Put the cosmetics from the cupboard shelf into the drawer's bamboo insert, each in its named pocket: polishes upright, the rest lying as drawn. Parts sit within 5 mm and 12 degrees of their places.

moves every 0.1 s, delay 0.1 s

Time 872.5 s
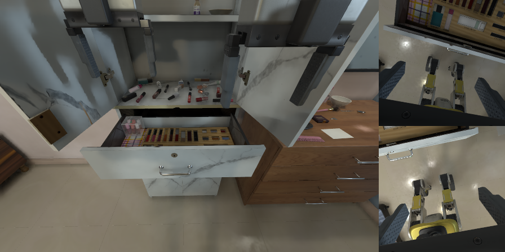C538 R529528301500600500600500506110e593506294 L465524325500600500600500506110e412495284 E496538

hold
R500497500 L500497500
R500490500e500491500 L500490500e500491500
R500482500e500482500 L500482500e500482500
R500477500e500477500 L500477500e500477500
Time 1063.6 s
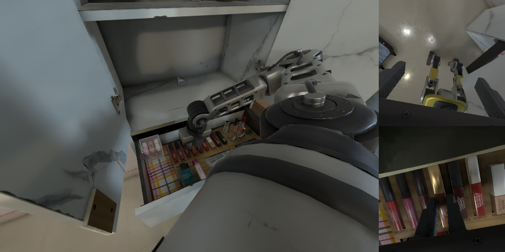C545 R503621339493598516592500539015e572538339 L407516255501600501557498582110e403486187 E450545

R500506501500500500503
R500503500
hold
hold
hold
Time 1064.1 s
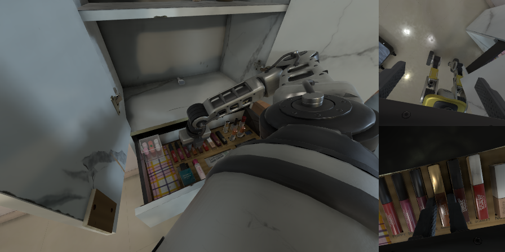C545 R502623339493598516592500539018e571538340 L407516255501600501557498582110e403486187 E450545

hold
R500494500
R500487500500501500500
R501475500500504501500
R502464501500509502511
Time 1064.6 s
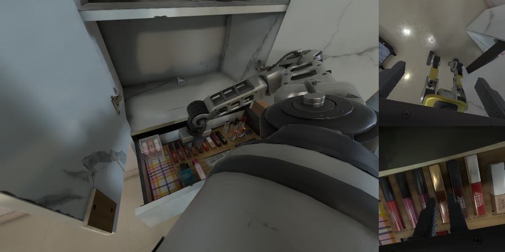C545 R503619339493598516593500538018e572538339 L407516255501600501557498582110e403486187 E450545

R503453504500518503500
R503447507501527505500
R502448512502535509500
R501453518502539511500
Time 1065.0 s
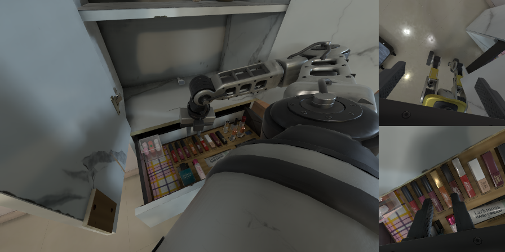C545 R504598341492598519599507508029e579533335 L407516255501600501557498582110e403486187 E450545

R498461525502541512500
R495469531502542514500
R494477537501541515500
R493483540501541515500
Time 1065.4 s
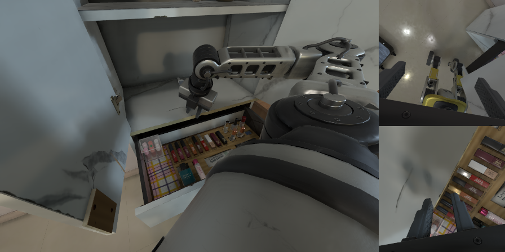C545 R503583352488595529583526450029e582531333 L407516255501600501557498582110e403486187 E450545

R491488544500540516500
R489492547500540517500
R489496549499539518500
R489498549499539518500
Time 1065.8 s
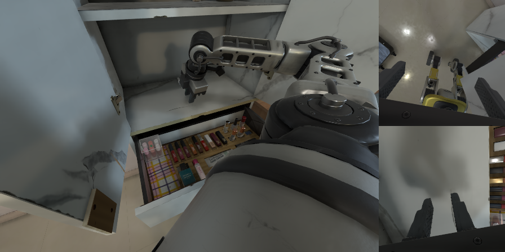C545 R499578369485592535540538417029e578532335 L407516255501600501557498582110e403486187 E450545

R488498550498538518500e483499511 Le500500500
R488499550498538519500
R488498552499538521500
R488502551498537521500
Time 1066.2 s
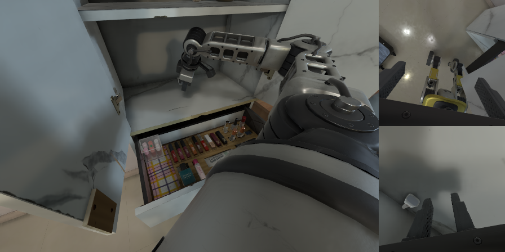C545 R494577391483589542477538410029e571532340 L407516255501600501557498582110e403486187 E450545

R487502552498536521500
R487503551498535521500
R488504548498532520500
R490505543499527518500
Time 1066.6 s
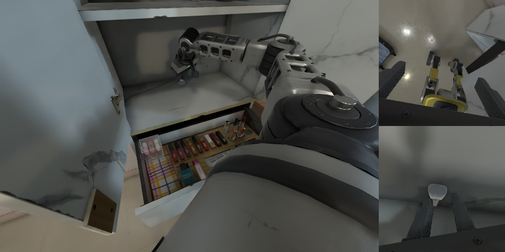C545 R488578415480585549421516441029e560533346 L407516255501600501557498582110e403486187 E450545

R492504533500519513500
R495504522500512508500
R497502511500506504500
hold
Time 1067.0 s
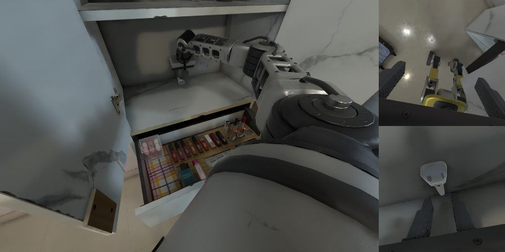C545 R486580428479582553407500464029e550535348 L407516255501600501557498582110e403486187 E450545

hold
hold
R500507501
R499514501
R499515500500499499500
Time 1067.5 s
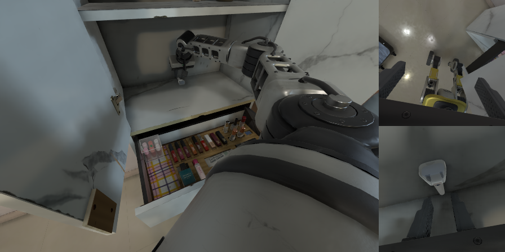C545 R485581428479582554407500464029e549535349 L407516255501600501557498582110e403486187 E450545

R500511500
R501506500500500500500
hold
hold
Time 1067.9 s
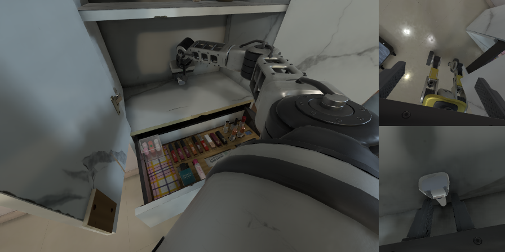C545 R485586428479582553407500464029e548537349 L407516255501600501557498582110e403486187 E450545

R500500500500500500480
hold
hold
hold
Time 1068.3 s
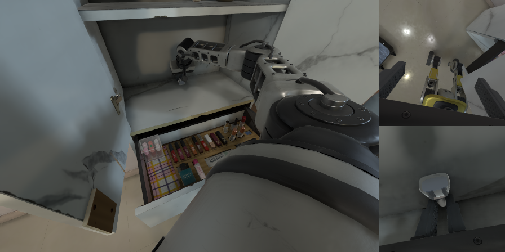C545 R485586428479582553407500464015e549537349 L407516255501600501557498582110e403486187 E450545

hold
R499500500500500500494
R499500500500500500504
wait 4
R500493500
R501485499500499499500
R503481495499494496500
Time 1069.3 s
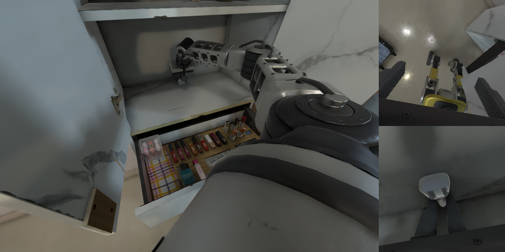C545 R485585428479582553407500464015e548536349 L407516255501600501557498582110e403486187 E450545

R505482489498486491500
R508487481496475485500
R511493473494466481500
R514497467492461481500
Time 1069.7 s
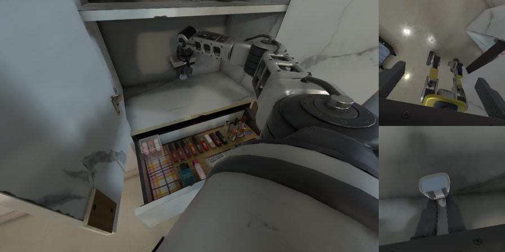C545 R487578423480586547417511445015e551534348 L407516255501600501557498582110e403486187 E450545

R515499464490458483500
R516502462489457486500
R516504462488456489500e511496496 Le500500500
R517506462488455492500e511497496
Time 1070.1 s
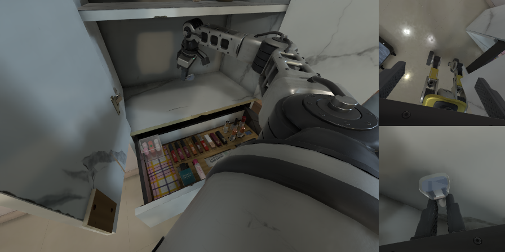C545 R493577409481596523468516407015e556532347 L407516255501600501557498582110e403486187 E450545

R516507462488454496500
R516508461488454500500
R515507462487455504500
R514506462485456507500
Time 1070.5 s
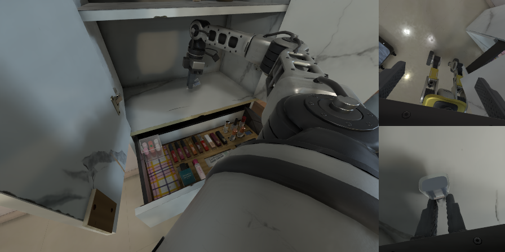C545 R500580392482598494535500406015e561532345 L407516255501600501557498582110e403486187 E450545

R514506463484457510500
R512506466484460513500
R511505469485466514500
R508503477488475512500
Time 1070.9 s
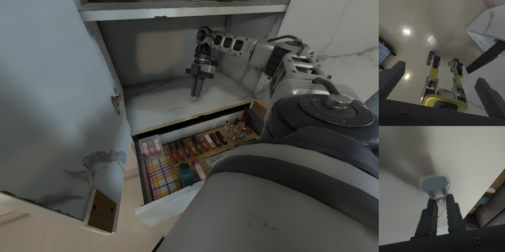C545 R506582378482592465580493440015e564534344 L407516255501600501557498582110e403486187 E450545

R505502486492484509500
R502501493496492505500
hold
hold
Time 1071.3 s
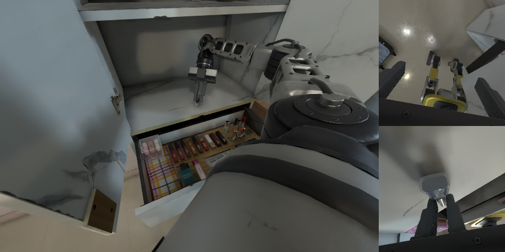C545 R508583370483582445596500471015e564535344 L407516255501600501557498582110e403486187 E450545

hold
R500503500
R500505500500500499500
R500506500
R500505500500500500515
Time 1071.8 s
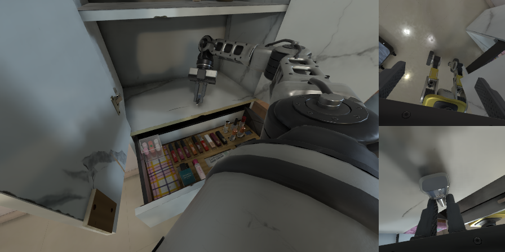C545 R509584369483582445596500471014e564535344 L407516255501600501557498582110e403486187 E450545

R500503500
hold
hold
hold
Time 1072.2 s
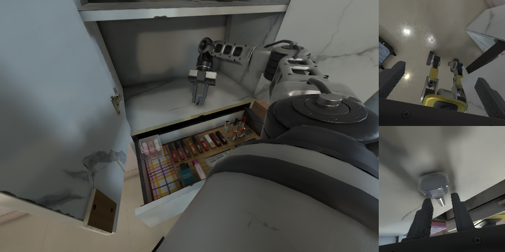C545 R509585369483582445596500471029e564536344 L407516255501600501557498582110e403486187 E450545

hold
R500499501506500498500
R500499502514500495500
R501498502524500492500
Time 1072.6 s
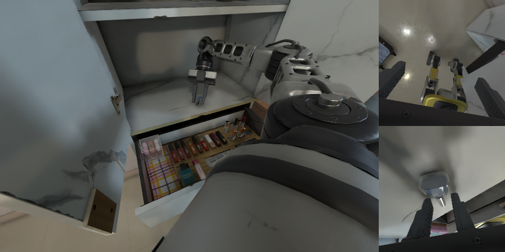C545 R509585370485586450596500471029e564535343 L407516255501600501557498582110e403486187 E450545

R501498503532500490500
R501498504537500488500
R501498504539501488500
R501498504540500488500
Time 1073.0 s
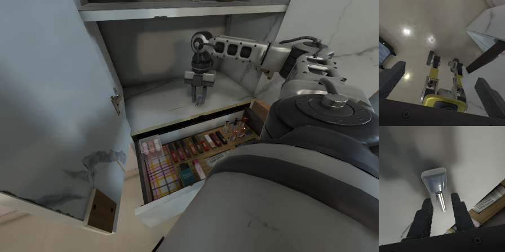C545 R509585371500600497595499470029e572533340 L407516255501600501557498582110e403486187 E450545

R501499504539500487500
R501500504539500487500
R501500505538500488500
R500499504535500490500e481507511
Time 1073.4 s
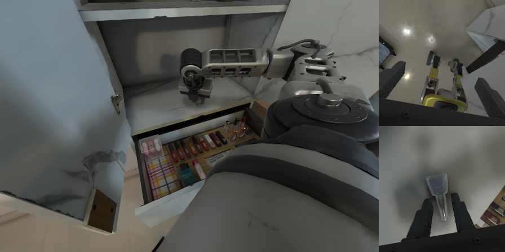C545 R510585373518583552595498470029e572534339 L407516255501600501557498582110e403486187 E450545

R500499503531500491500
R500498503524500493500
R500500502515500495500
R500500501507500498500
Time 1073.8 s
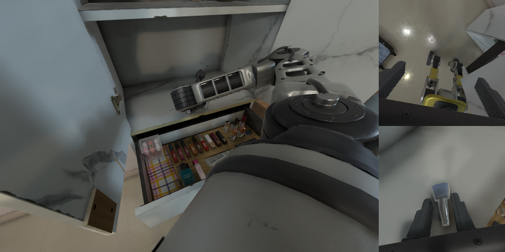C545 R510584374526553580595500469029e565537343 L407516255501600501557498582110e403486187 E450545

hold
hold
hold
R500502500
R500503500500499500480
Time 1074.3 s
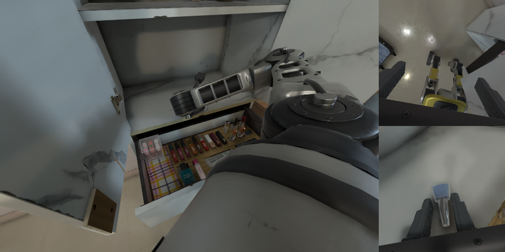C545 R510584374527550582595500469029e563538344 L407516255501600501557498582110e403486187 E450545

hold
hold
hold
R500500500500500500494
R500500500500500500504
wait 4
R500493500
R501486500500501501500
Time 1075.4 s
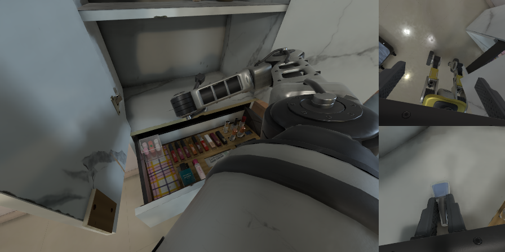C545 R510585374526550583595500470015e563538344 L407516255501600501557498582110e403486187 E450545

R507483500499504507500
R516485500498507514500
R529491500497514524500
R541496498496521533500
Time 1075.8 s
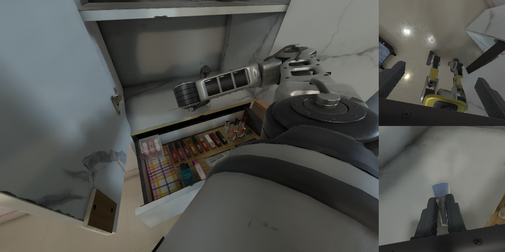C545 R513579374525554580593509465015e570536341 L407516255501600501557498582110e403486187 E450545

R548498496495526535500
R552498493495528533500e551493447
R554498490496531530500e545500443
R555501487498533528500e536505442
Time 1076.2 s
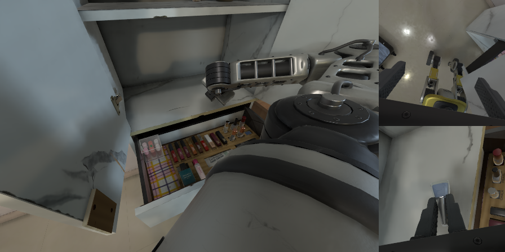C545 R533577373521571568560545434015e591531322 L407516255501600501557498582110e403486187 E450545

R554509487502534526500
R549520488505534525500
R539532490510533526500e514515450 Le500500500
R528542492513532526500e510525456
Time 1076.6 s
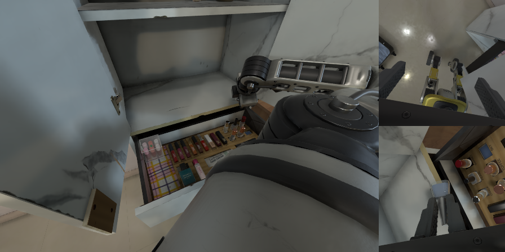C545 R555581367522579558500559420015e605533298 L407516255501600501557498582110e403486187 E450545

R518547494513530528500e504520468
R514548496509528531500e502504479
R514541497498524534500e503482488
R516532498490518536500e502467495 Le500500500
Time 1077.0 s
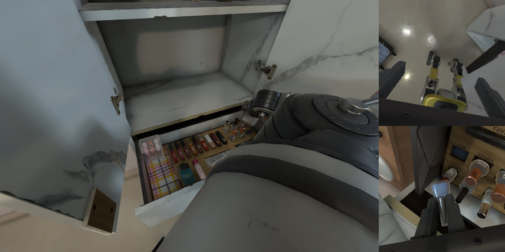C545 R565601365516576562442558444015e607540283 L407516255501600501557498582110e403486187 E450545

R515521497490514535500e500460499
R514513496493511531500e496454508
R511507496497508523500e495464509
R507504497500506515500
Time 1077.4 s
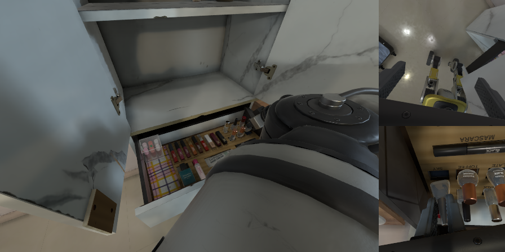C545 R571612363488586550411513456015e607524283 L407516255501600501557498582110e403486187 E450545

R503502498501503507500
hold
R500499500500500500500
hold
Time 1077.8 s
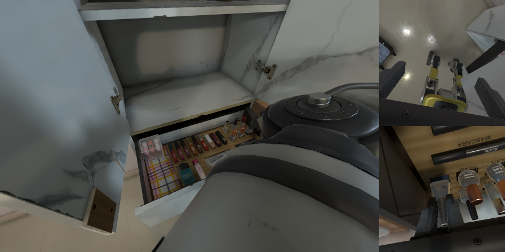C545 R573613362479583551408501461015e606519284 L407515255501600501557498582110e403486187 E450545

R499500500
hold
hold
hold
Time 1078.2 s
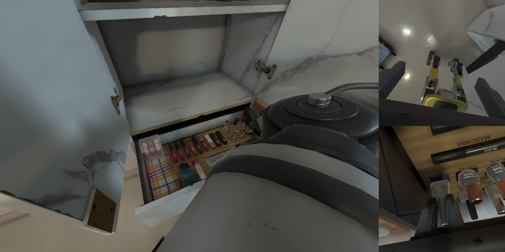C545 R573613362479583551408501461015e606519284 L407515255501600501557498582110e403486187 E450545

R500502500
R500505500
R500506500
R500506500
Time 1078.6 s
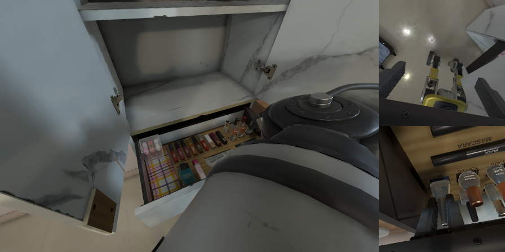C545 R573614362479583551408501461015e606520284 L407515255501600501557498582110e403486187 E450545

R500505499
R500504499
R500502500500500500515
R500500500500500500512
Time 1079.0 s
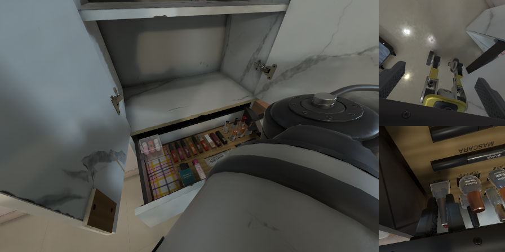C545 R573616362479583551408501461015e607522284 L407515255501600501557498582110e403486187 E450545

hold
hold
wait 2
R502489497
R502478494500500499500
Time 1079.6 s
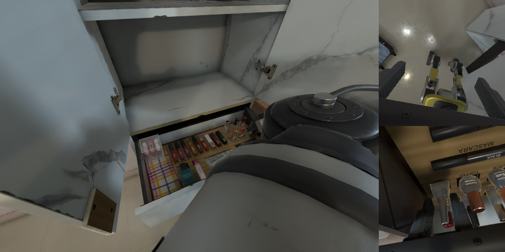C545 R573616362479583551408501461027e607522284 L407515255501600501557498582110e403486187 E450545

R498472497498502497500
R491470502495504495540
R483468505492506491540
R476464504491508489540
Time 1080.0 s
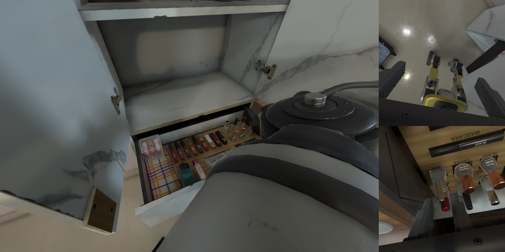C545 R572605361484586549407503464031e605514282 L407515255501600501557498582110e403486187 E450545

R472456498493509492540
R472450490495508495538
R474446487494504498500
R477444488492500500500e497489498
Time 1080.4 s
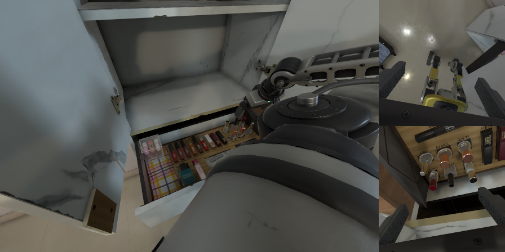C545 R561586360500591540404511474109e603508286 L407515255501600501557498582110e403486187 E450545

R481443488491496503500e504507496
R486443486492492505500e509527499
R493450486494484504500e510537504
R499461488496479502500e507528504
